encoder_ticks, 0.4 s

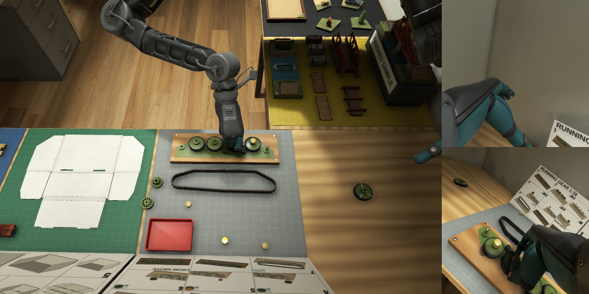R joints 34 51 -59 122 22 -70 57, 482 -153 39, 4 1 -100, 99 16 4, 4, tips 18 33 106, 18 59 108, 7 45 63, -10 43 56. L joints 57 21 -29 90 15 -73 86, 751 165 371, 59 -51 -63, -73 -67 -15, 96, tips 15 12 123, 21 -106 124, 4 -106 125, -13 -107 122. Torso joints 493. Base. Camera 926 -165 748, -52 -3 -86, -2 100 -2
2439,2624,1373,3439,2299,1256,2693,4,18,33,106,18,59,108,7,45,63,-10,43,56,2696,2290,1713,3076,2216,1222,3022,96,15,12,123,21,-106,124,4,-106,125,-13,-107,122,493,0,0,2048

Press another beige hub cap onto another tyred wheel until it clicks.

2434,2621,1370,3432,2293,1261,2694,0,18,37,104,19,52,105,7,45,63,-10,43,56,2696,2290,1714,3076,2216,1222,3022,96,15,12,123,21,-106,124,4,-106,125,-13,-107,122,493,0,0,2048
